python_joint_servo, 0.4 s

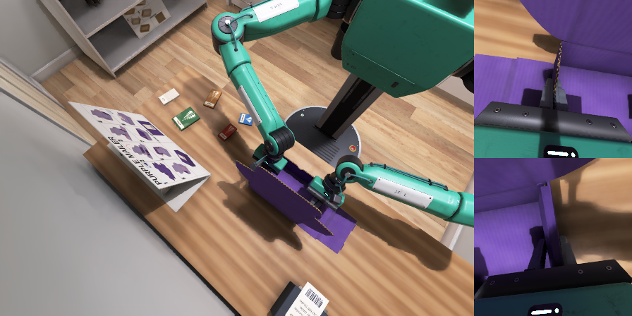R joints 87 30 -103 98 -107 72 -109, 620 -103 841, 21 0 -98, 3 -100 1, 25. L joints 80 34 -101 110 34 -73 90, 636 110 855, 65 0 -76, 0 -100 0, 3. Torso joints 604. Base. Camera 864 -19 1628, -26 -23 -94, -65 76 -1
right.servo_j([1.516, 0.516, -1.803, 1.707, -1.868, 1.249, -1.903])
right.gripper.move(0.025)
left.servo_j([1.389, 0.596, -1.758, 1.926, 0.588, -1.281, 1.566])
left.gripper.move(0.003)
torso.move(0.604)
base.move(0.000, 0.000, 0.000)

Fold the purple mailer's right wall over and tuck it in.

right.servo_j([1.515, 0.528, -1.804, 1.708, -1.869, 1.245, -1.913])
right.gripper.move(0.000)
left.servo_j([1.375, 0.597, -1.768, 1.923, 0.556, -1.267, 1.575])
left.gripper.move(0.000)
